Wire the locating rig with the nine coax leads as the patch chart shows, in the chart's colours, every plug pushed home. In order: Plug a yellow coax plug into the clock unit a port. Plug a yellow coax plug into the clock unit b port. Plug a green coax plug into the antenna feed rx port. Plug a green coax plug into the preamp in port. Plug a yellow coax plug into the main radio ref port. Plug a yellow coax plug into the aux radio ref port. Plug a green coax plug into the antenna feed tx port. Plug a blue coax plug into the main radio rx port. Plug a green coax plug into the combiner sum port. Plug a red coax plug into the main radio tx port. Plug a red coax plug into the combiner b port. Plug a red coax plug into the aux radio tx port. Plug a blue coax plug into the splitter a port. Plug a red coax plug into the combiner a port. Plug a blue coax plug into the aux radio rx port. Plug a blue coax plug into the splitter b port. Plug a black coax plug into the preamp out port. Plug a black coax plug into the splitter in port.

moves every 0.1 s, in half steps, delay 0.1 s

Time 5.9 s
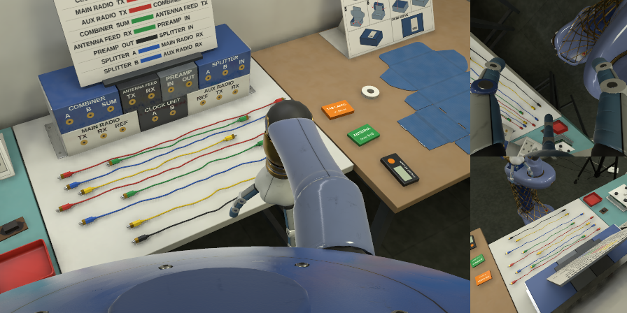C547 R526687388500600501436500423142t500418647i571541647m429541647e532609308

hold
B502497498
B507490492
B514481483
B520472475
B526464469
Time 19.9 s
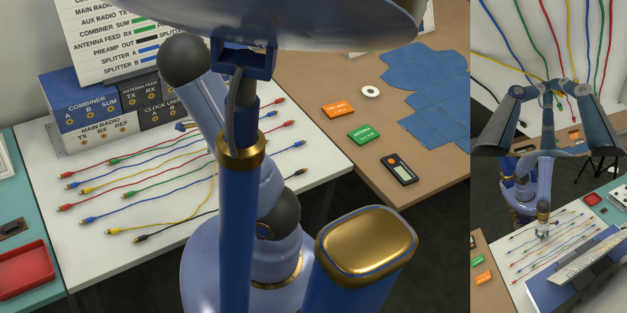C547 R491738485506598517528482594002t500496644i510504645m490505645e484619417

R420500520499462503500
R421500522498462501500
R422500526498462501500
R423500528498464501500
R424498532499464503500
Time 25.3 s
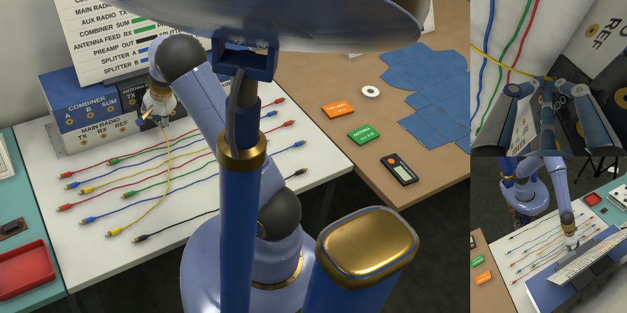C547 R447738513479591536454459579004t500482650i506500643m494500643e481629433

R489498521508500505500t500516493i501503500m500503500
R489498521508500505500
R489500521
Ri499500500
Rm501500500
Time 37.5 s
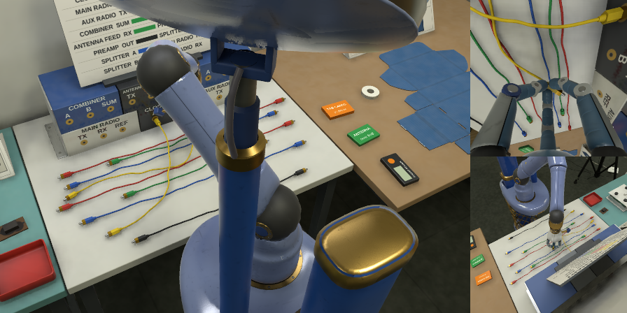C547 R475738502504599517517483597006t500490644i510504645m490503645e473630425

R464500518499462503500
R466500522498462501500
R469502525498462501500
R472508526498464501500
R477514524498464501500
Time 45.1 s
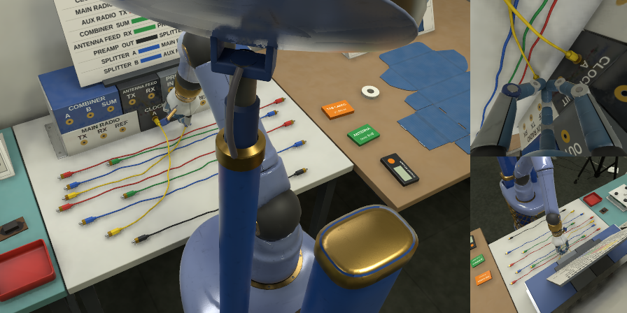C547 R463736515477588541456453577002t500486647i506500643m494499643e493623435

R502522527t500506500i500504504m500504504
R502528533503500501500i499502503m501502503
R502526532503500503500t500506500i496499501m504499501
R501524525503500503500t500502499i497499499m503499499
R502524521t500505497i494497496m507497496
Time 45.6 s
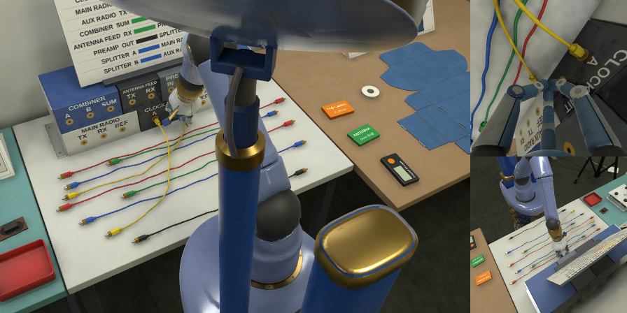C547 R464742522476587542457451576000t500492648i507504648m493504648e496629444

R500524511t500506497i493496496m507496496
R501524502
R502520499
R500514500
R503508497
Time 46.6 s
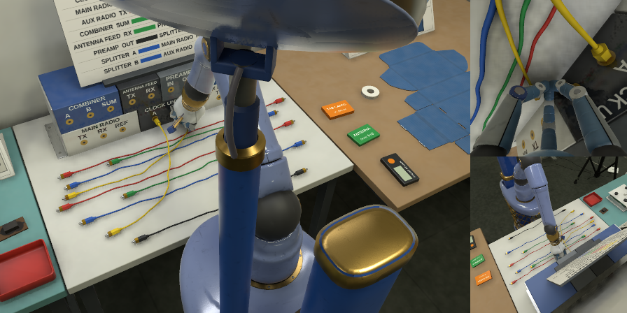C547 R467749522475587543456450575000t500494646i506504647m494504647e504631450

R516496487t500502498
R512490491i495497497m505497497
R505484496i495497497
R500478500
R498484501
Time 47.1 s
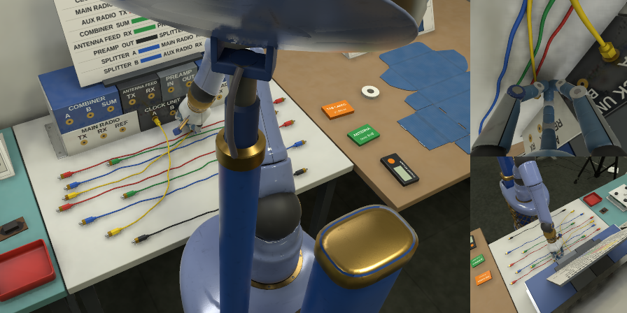C547 R470747520475587543456450575000t500492646i506504647m494504647e507628448

hold
hold
hold
R503490497493514498500t500502499i497498498m503498498
R504480494486528497500t500495500i503502499m497502499e390500444
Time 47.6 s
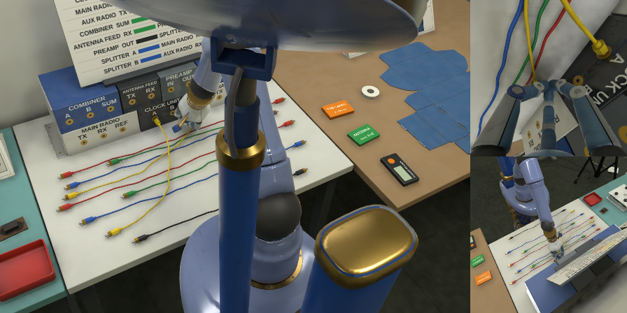C547 R470745520476587542457451576000t500492646i506504647m494504647e501627445

R502472493483534496500t500488500i510506500m490506500e386508439
R505470496483534496500t500487500i512507500m488507500
R511474496483534496500
R513480495482536498500i505503500m495503500
R516486498483536500500t500499500
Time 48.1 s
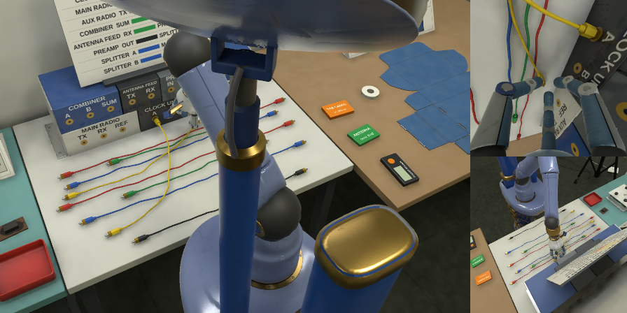C547 R472740518488593534479464591024t500479646i517510647m483510647e483629435

R520492503481534501500
R522494507482532503500
R523496510482534505500t500501500i499499500m501499500
R524496512482534505500
R521498515483532507500
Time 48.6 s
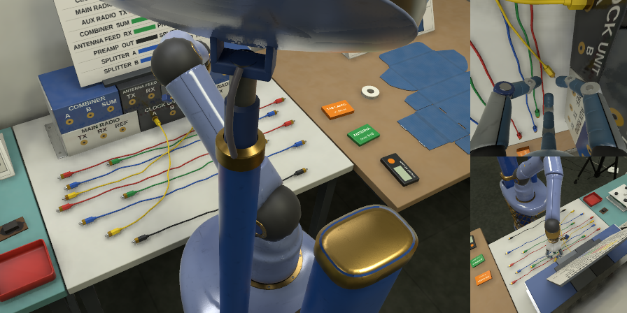C547 R478737518495598519514482597027t500479646i518511647m482511647e478635438

R518502514486532508500
R516506513488530507500
R508506510490522506500
R505508507493514505500
R503504501497508503500
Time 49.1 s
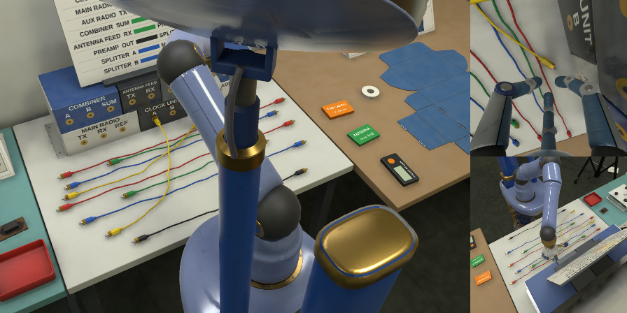C547 R482738521493599508537495593025t500479646i518510647m482510647e479640444

hold
hold
hold
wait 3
R483514496501504502500
R466530490501508504500e477514492
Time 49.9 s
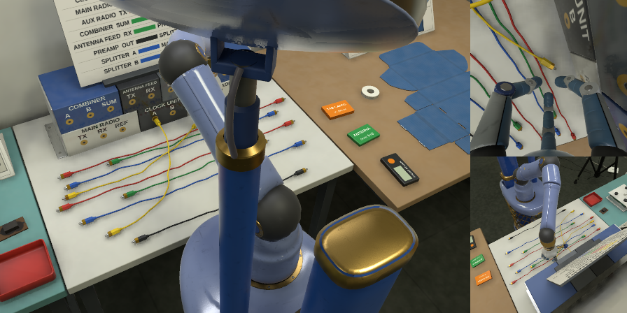C547 R482739522492599508541496591025t500479646i518510647m482510647e479641445

R463536488503510503500
R470532490503508503500
R483526496
R495522498
R500516500
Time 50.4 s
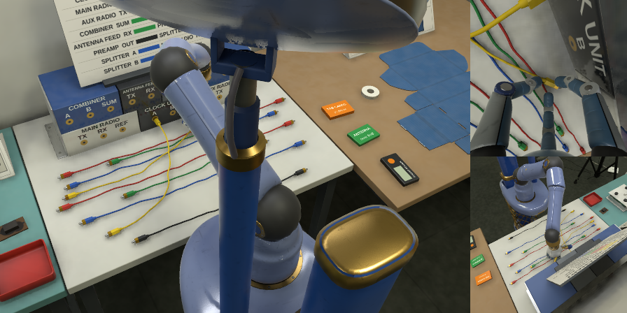C547 R474747519490599509547496588025t500479646i518510647m482510647e475644444

R500508500
R500504500
Rt500500501
hold
hold
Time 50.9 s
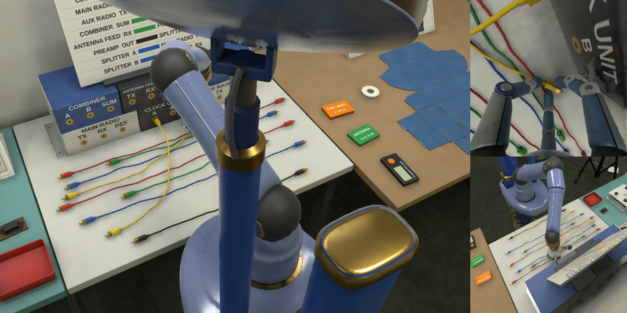C547 R474749519490599509547496588025t500480646i518510647m482510647e475645444

Rt500502501i498499500m503499500
Rt500504500i496498500m504498500
Rt500505500i496498500m505498500
Rt500505500i496498500m505497500
R502504499t500505500i496497500m505497500
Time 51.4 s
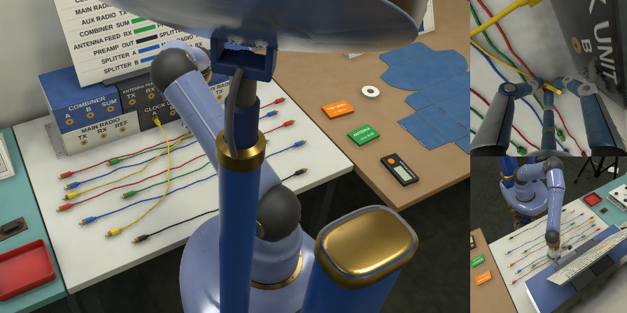C547 R474749519490599509547497588018t500484646i515509647m486508647e475645444

Rt500505500i496497500m500499500
Rt500501500i495497500
Rt500500499i495498500m499500499
Rt500505498i496498498m506497498
R503502501t500508497i493496495m510495496
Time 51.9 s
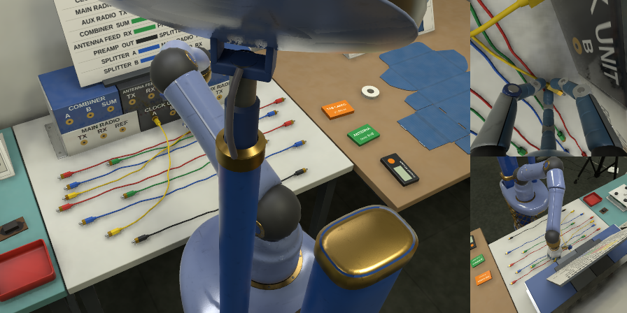C547 R474749519490599509547496588011t500486647i510506647m486507647e475645444

hold
hold
R500504500t500505498i492497496m508496496
Rt500504498i491497495m509496495
Rt500505498i490496495m510495495
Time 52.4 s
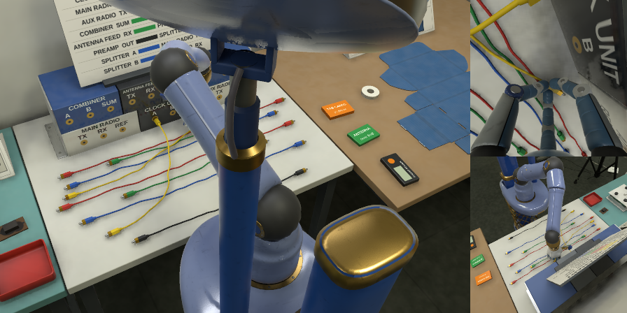C547 R474749519490599510547496588004t500492645i510504646m489505646e475645444

Rt500505497i489495494m511495494
Rt500506497i488494493m512494493
R500504500504500499500t500507496i487494492m513494492
R502502499507500497500t500508496i485493492m514493492
R500502500509500495500i484493491m515493491
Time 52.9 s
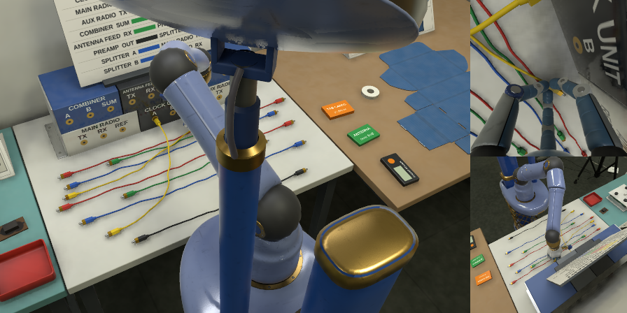C547 R474749519491599512547494588004t500492645i510504646m490504646e475644443

R500500500509500495500t500509495i483492490m516492490
R500500500509500495500
R499498498510500494500t500507496i486494492m514494492
R499498498510500494500t500505497i488495493m512496494
R499498498509500495500
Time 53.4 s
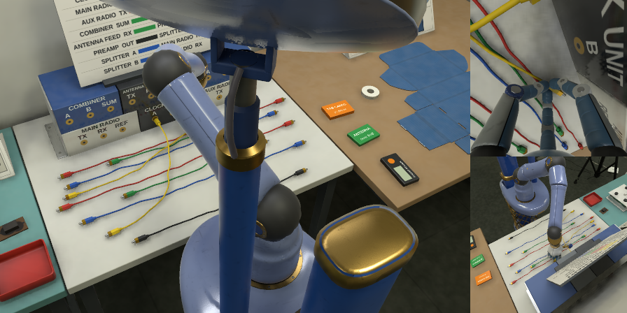C547 R474749519495598520546485587004t500493645i510504646m490503646e472643440

R502498499507500497500
R500496500506500498500
hold
R500496500
R500490500
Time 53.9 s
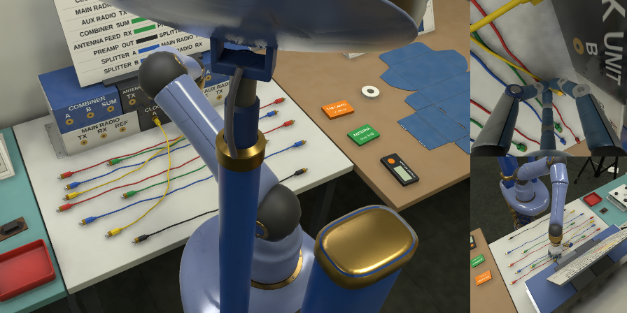C547 R474748519497597524546480587004t500492645i510504646m489503646e471642437

R499484498
R500476496499494498500
R501470491499486498500
R498466488497476497500
R493468488497468497500
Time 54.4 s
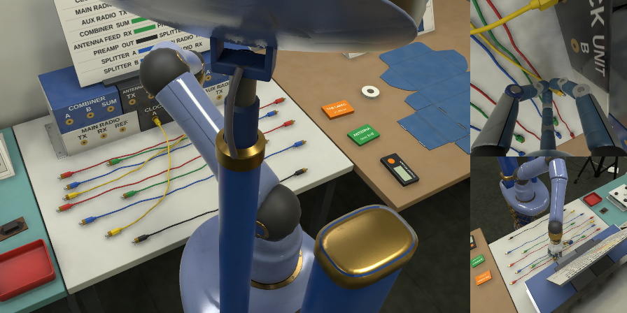C547 R474742517496597523537480591004t500492645i510504646m489503646e473637434

R490478480496464495500t500506497m513495493
R487488473496462495500t500507496i486494492m514494492
R484494470496462495500t500509496i484493491m516494491e504486488
R480498471496464495500t500509495i484493490m516493490
R473500476496464495500
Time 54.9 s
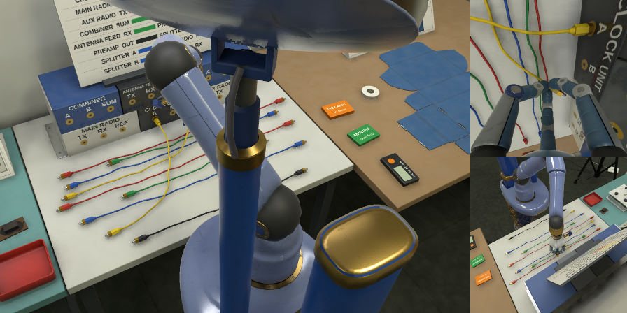C547 R470738510493598519502481598003t500493645i510504646m490503646e475632431

R469502486496464495500t500507496i486494492m514495492
R470504501496464495500t500508496i485493491m516494491
R473510513496462495500t500505497i488495494m512496494
R479518519498462494500
R484526519500464496500
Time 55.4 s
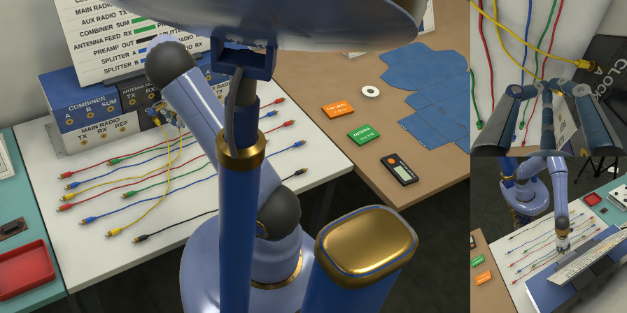C547 R463740510493599514471485594003t500493645i510504646m490503646e475634433

R487524516500470496500
R492518514499476496500t500506497i488495493m513495493
R497510508499486498500t500505497m512496493
R499504503
R499500498
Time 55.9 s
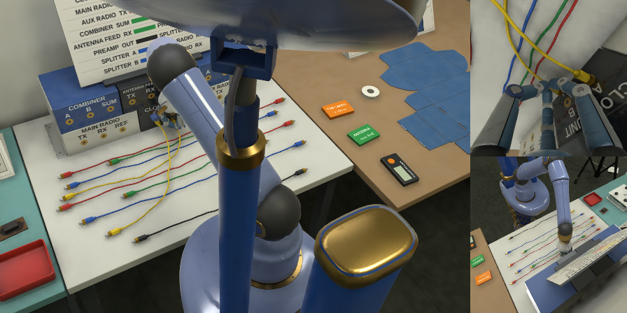C547 R460745513494599512450486586003t500492645i510504646m490503646e475639439

hold
hold
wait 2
R507500512500498500500
R513500523
R510500520
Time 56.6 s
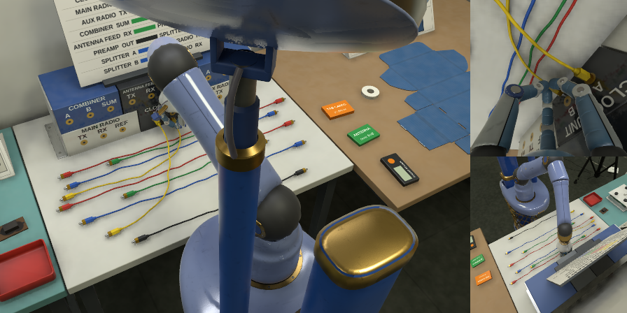C547 R461745515493599512450486585003t500492645i510503646m490503646e475639439

R503500514
R497500510
R497498508
R498496505
R500492504503500501500
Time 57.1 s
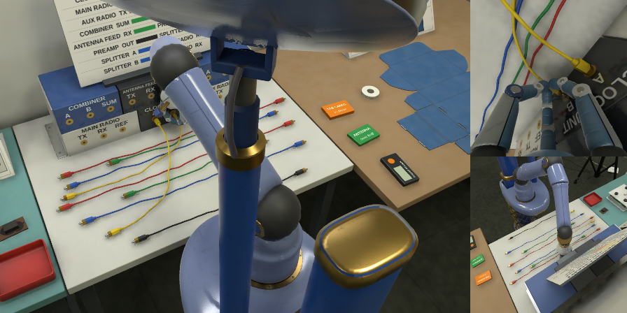C547 R461745518493599512450486585004t500492645i510503646m490503646e476641442

R498492505505498502500t500507497
R497492503t500508496i486495492m514495492
R497494503503500503500t500510495i484494491m516494491
Ri483494490m517494490
hold
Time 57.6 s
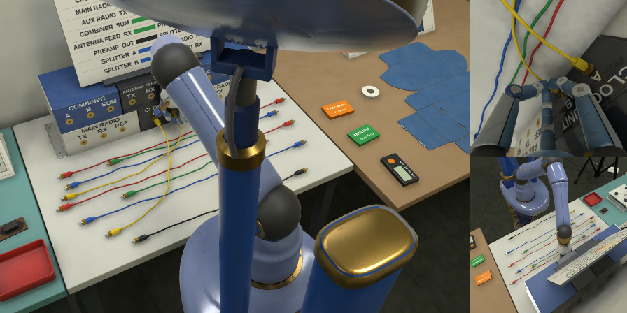C547 R461744518492599514450484585004t500491645i510502646m489502646e477640441

Rt500511494
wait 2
R497494508505500502500
R495492510508502503500t500509495i485495491m516495491
R494490511510502505500m515496492
R492488514511500506500t500509495i485496492
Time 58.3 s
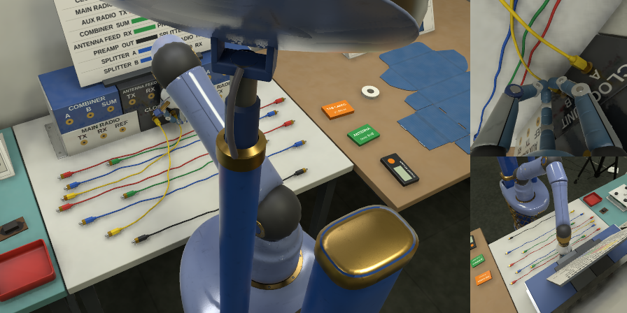C547 R461744519491598517451481585005t500490646i511501646m489500646e477639441

R492488514511500506500t500510495i485497492m514498492
R492490514511502506500m513499493
R494492511514500508500i488500494m511500495
R495488510514500508500e509484490
R495486510514500508500m507500497e509484490
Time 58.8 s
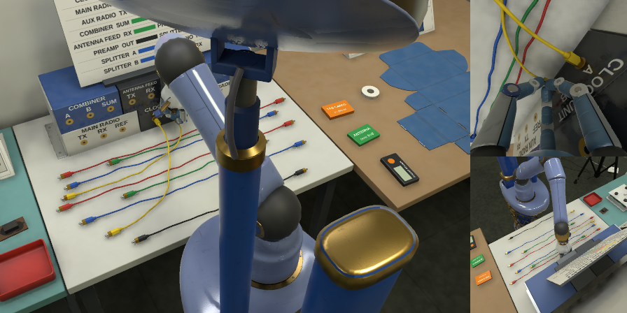C547 R461742520486596525452472583004t500483649i507499644m495499642e479636439

R493488509514500508500i491500496m507500497
R494488511514500509500
R494488513516500509500
R492490514514500508500
R491492514513500506500
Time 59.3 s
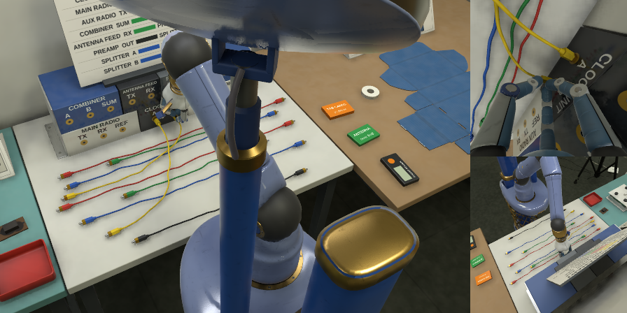C547 R460739520480592534454461580005t500480650i507499644m495499643e483631437

R491494516510500505500t500518492m506500497
R492494518510500505500t500513495i496502499m502503500
R490496519508500505500
R490498519m502502500
hold
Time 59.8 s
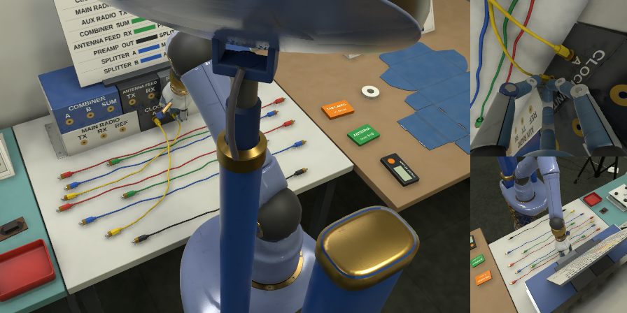C547 R460737521477589539456455578008t500477651i507501645m494502644e486629437

hold
Rt500519493i496500498
hold
hold
Rm502500499
Ri497500498
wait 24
R498494505i496500499m503500499
R504486494t500515494i500502500m499502500
R506476483504494500500t500507495i507506501m493506502
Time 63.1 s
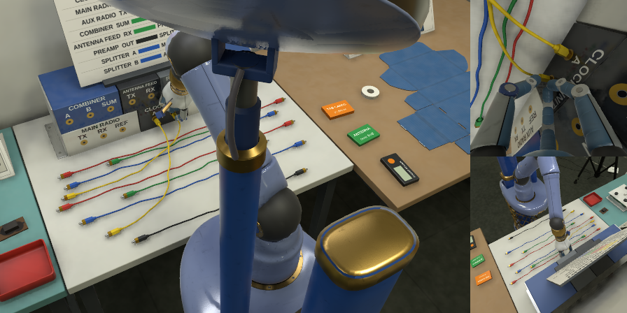C547 R460737521478589539455455578008t500477651i507502644m494502644e486629437

R506472472500486500500t500494499i510508502m489508503
R501474465495478498500i510506502m490506502
R494480464492470495500i506504501
R482486464492466495500t500498500
R475490464492466495500
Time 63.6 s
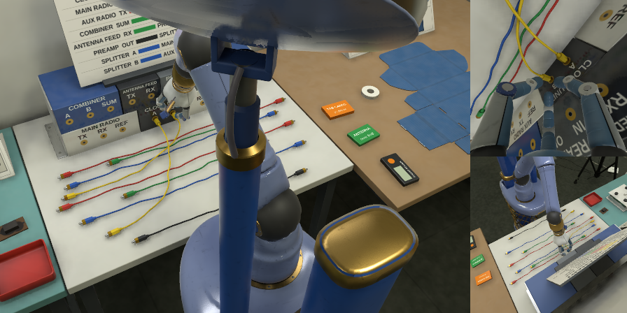C547 R460730513473591532441458569024t500480647i517510646m483510646e492622432

R470494467493466492500
R466498468492464490500
R463500471492464490500
R461500472493464492500
R459500473495464491500e478510498
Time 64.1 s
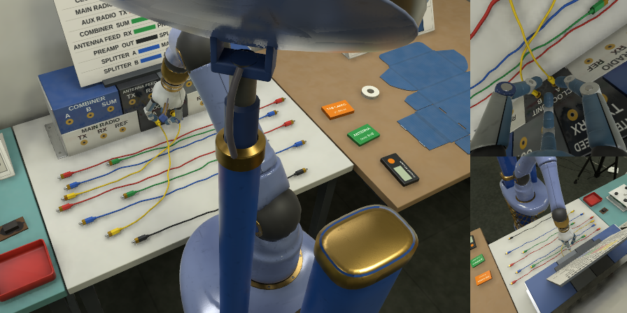C547 R451729504472595517418467547025t500479646i518510646m482510646e490623432

R459502473496464491500
R459504473496464491500
R460504475496466491500
R458506475496466491500
R458506475498464490500
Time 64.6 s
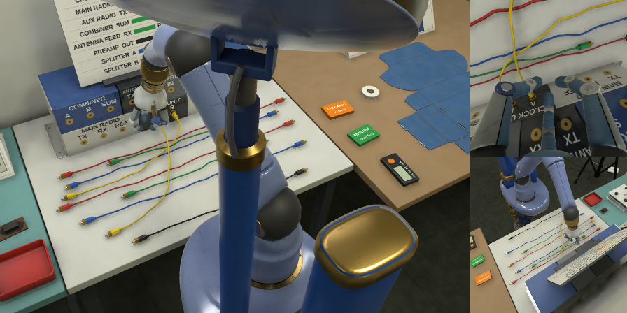C547 R441730497476597506405476521025t500479646i518510646m482510646e485625432

R458506475498464490500
R458506475498466490500
R460510475500466489500
R458512475502464489500
R459512477502464489500
